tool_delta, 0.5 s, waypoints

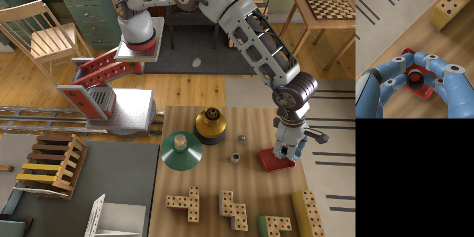R 338 600 209, 28 91 -32, -74 0 -67, 0, tips 18 -7 146, 18 6 146, -18 20 146, -18 -19 146. Base. Camera 702, -5 86 51, 100 6 0

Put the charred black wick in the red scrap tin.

R491500520500500500500t500502499i500496499m500495499r500505499
